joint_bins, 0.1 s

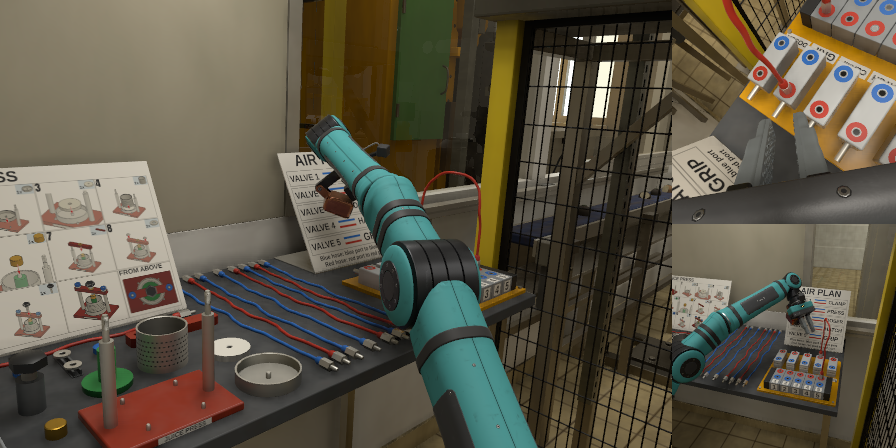R joints 34 47 31 -42 105 -81, 784 -669 143, -45 -47 -76, -63 77 -11, 19. Base. Camera 99 385 402, 61 -76 -22, -78 -63 4

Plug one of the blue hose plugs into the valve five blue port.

124 122 136 129 126 139 43 128 128 128
